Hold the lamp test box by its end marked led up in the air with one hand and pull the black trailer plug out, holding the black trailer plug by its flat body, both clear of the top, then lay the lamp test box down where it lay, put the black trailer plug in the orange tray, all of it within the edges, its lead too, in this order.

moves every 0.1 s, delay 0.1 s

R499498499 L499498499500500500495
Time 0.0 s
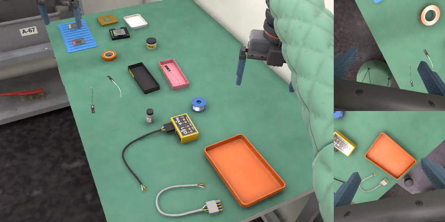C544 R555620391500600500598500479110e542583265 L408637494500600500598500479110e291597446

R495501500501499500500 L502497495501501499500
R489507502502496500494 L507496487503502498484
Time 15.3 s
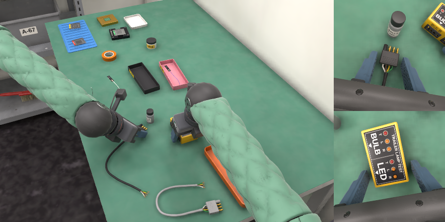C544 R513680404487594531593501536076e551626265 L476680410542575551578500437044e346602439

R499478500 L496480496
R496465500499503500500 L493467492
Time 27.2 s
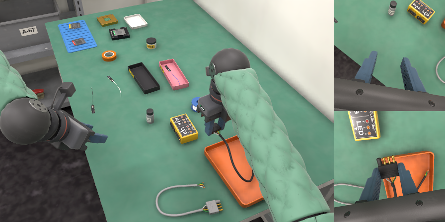C544 R533664390496600506588501547031e551630263 L454650380542575551578500437044e340579433

R520526486500502499500e497501483
R512521491501502500500e498502491
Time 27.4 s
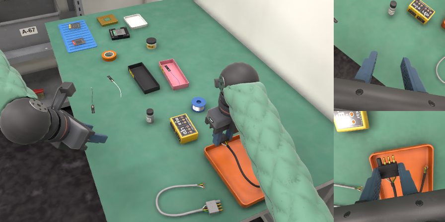C544 R538670387497600506589500546031e550630258 L454650380542575551578500437044e340579433

R505519495500503500500
R500517499
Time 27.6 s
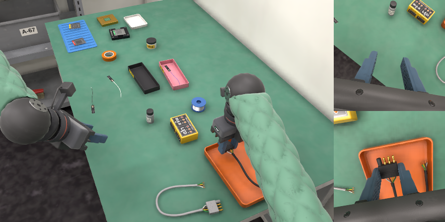C544 R540675385496600506589501545031e550630257 L454650380542575551578500437044e340579433

R498514500500502499500
R498507500
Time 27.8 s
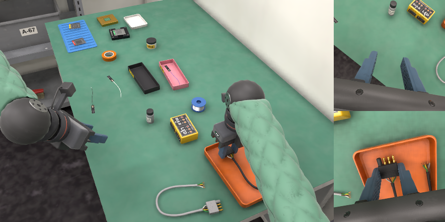C544 R540679386497600506590500543031e550630256 L454650380542575551578500437044e340579433

hold
hold
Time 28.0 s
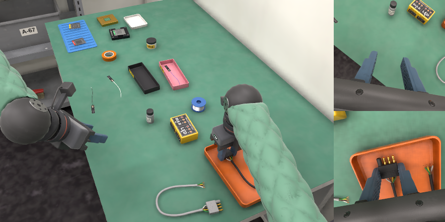C544 R540680386497600506591500542031e550630256 L454650380542575551578500437044e340579433

hold
R499498500
hold
R500498500
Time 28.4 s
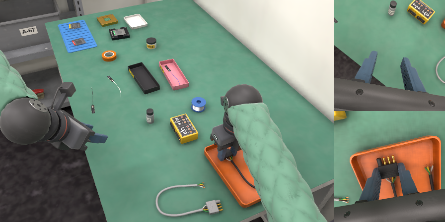C544 R540680386497600506591500542031e550630256 L454650380542575551578500437044e340579433

R500498500
R499498500
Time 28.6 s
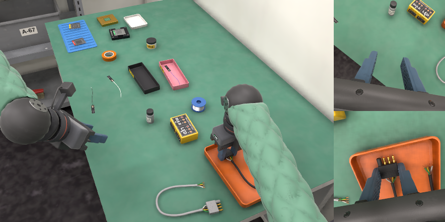C544 R541680386497600506591500542031e550630257 L454650380542575551578500437044e340579433

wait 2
R499498499500500500512
hold
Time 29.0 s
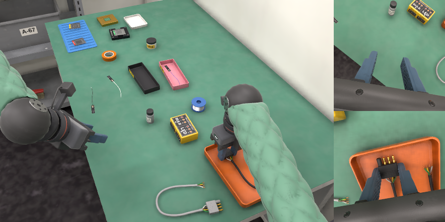C544 R541680386497600506591500542031e550630257 L454650380542575551578500437044e340579433

hold
hold
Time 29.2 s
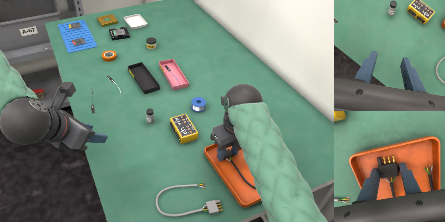C544 R541680386497600506591500542043e550630257 L454650380542575551578500437044e340579433

R499493500
R499484500
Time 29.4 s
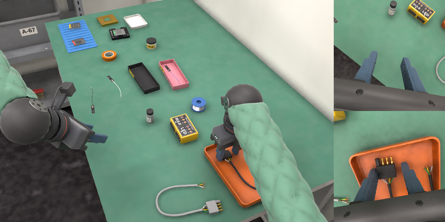C544 R541680386497600506591500542043e550630257 L454650380542575551578500437044e340579433

R499470499
R499457498
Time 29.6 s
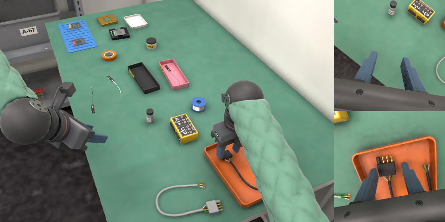C544 R541674386497600506591500542043e550630257 L454650380542575551578500437044e340579433

R499450498
R500447498
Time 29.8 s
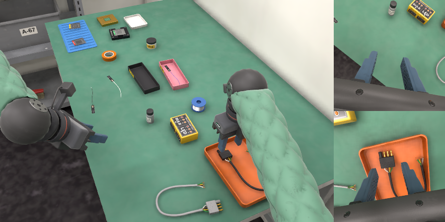C544 R541663385497600506591500542043e550629258 L454650380542575551578500437044e340579433

R500456499
R499467499
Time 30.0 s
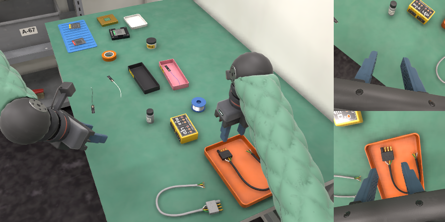C544 R541654385497600506591500542043e551629260 L454650380542575551578500437044e340579433

R499479499
R499491499
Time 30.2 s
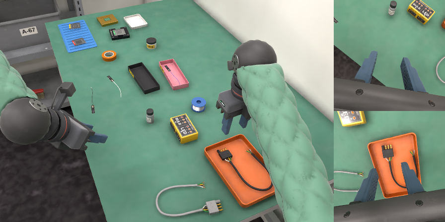C544 R541649385497600506591500542043e551629261 L454650380542575551578500437044e340579433

hold
hold
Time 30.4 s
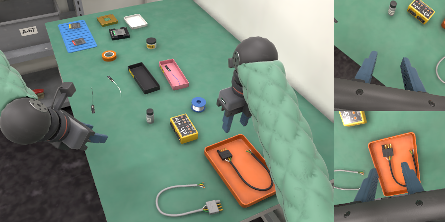C544 R541649385497600506591500542043e551629261 L454650380542575551578500437044e340579433

hold
R498498499
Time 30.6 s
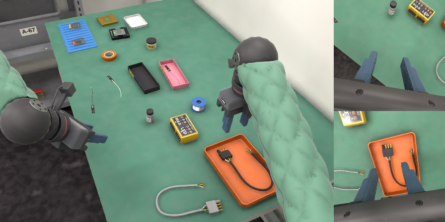C544 R541649385497600506591500542043e551629261 L454650380542575551578500437044e340579433

hold
hold
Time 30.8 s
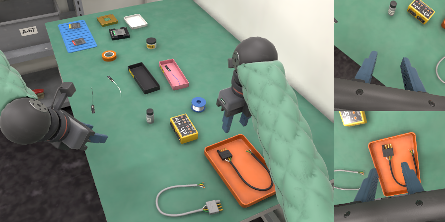C544 R541649385497600506591500542043e551629261 L454650380542575551578500437044e340579433

hold
hold
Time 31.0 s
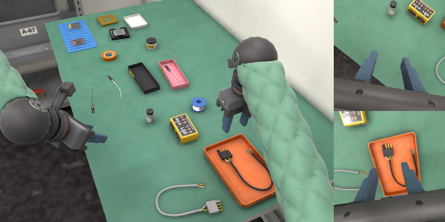C544 R541649385497600506591500542043e551629261 L454650380542575551578500437044e340579433

hold
hold
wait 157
done
